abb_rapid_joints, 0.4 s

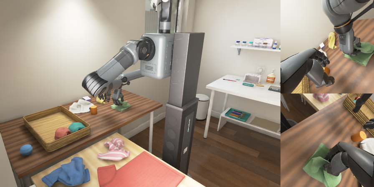R joints 42 23 -73 94 48 -77 -18, 426 15 785, 3 -50 -86, -6 86 -50, 7, tips 17 37 123, 25 59 124, 6 60 124, -13 55 121. L joints -2 67 -48 136 4 -56 62, 405 183 878, 1 0 -100, -98 22 -1, 44, tips 17 -17 124, 26 -77 125, 6 -77 125, -15 -77 121. Torso joints 722. Base. Camera -560 910 1378, 61 -70 -36, -75 -66 2
T_ROB_R: MoveAbsJ [41.8,22.9,-73.2,93.9,48.4,-76.8,-18.1], vmax, fine, tool0;
T_ROB_R: g_MoveTo 6.5;
T_ROB_R: Set_thumb [16.9,36.6,122.8];
T_ROB_R: Set_index [24.6,59.4,124.3];
T_ROB_R: Set_middle [5.6,59.9,123.9];
T_ROB_R: Set_ring [-13.3,55.5,121.2];
T_ROB_L: MoveAbsJ [-1.9,67.5,-47.6,136.1,4.2,-56.1,62.4], vmax, fine, tool0;
T_ROB_L: g_MoveTo 43.7;
T_ROB_L: Set_thumb [17.0,-16.8,123.6];
T_ROB_L: Set_index [26.3,-77.2,124.7];
T_ROB_L: Set_middle [5.6,-76.8,124.7];
T_ROB_L: Set_ring [-15.3,-77.5,120.8];
Set_torso [722.2];
Set_base [0.0,0.0,0.0];

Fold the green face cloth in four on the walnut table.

T_ROB_R: MoveAbsJ [40.9,24.0,-72.1,94.9,49.2,-75.2,-19.2], vmax, fine, tool0;
T_ROB_R: g_MoveTo 16.4;
T_ROB_R: Set_thumb [17.0,30.9,123.0];
T_ROB_R: Set_index [24.7,63.1,124.4];
T_ROB_R: Set_middle [5.6,62.4,124.3];
T_ROB_R: Set_ring [-14.5,63.3,121.2];
T_ROB_L: g_MoveTo 44.5;
T_ROB_L: Set_thumb [17.0,-16.0,123.7];
T_ROB_L: Set_index [25.8,-77.3,124.7];
T_ROB_L: Set_middle [5.6,-76.9,124.9];
T_ROB_L: Set_ring [-14.9,-77.6,120.8];
